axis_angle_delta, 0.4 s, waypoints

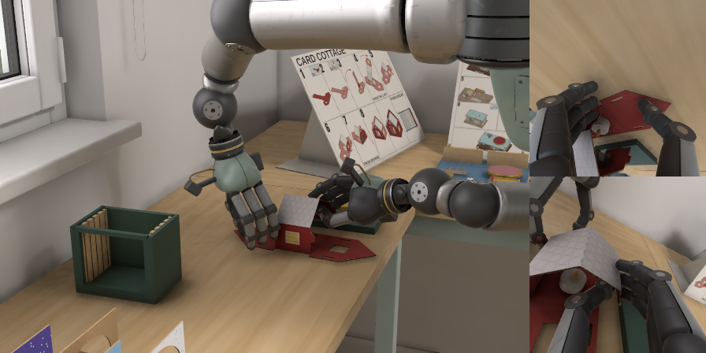R 511 -54 56, 94 -2 -34, 18 -81 56, 0, tips 0 -6 144, 23 7 146, 0 8 147, -23 7 146. L 578 65 27, -24 -12 -96, 90 -39 -17, 57, tips 0 38 145, 23 -36 147, 0 -36 147, -23 -37 146. Base. Camera -248 1003 550, 61 -72 -32, -77 -64 -1

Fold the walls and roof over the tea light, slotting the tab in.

right position: -0.2 0.9 -0.4; rotation: 0.97 0.22 -0.01 16.7; thumb: 0.0 1.5 -0.8; index: 0.0 -0.5 -0.2; middle: 0.0 -1.4 -0.6; ring: 0.0 -0.5 -0.2
left position: -0.4 0.2 -0.7; rotation: 0.45 0.87 0.21 1.6; gripper: 5.5; thumb: 0.0 -0.2 0.1; index: 0.0 0.0 0.0; middle: 0.0 0.0 0.0; ring: 0.0 0.2 0.0
base: 0.0 0.0 0.0
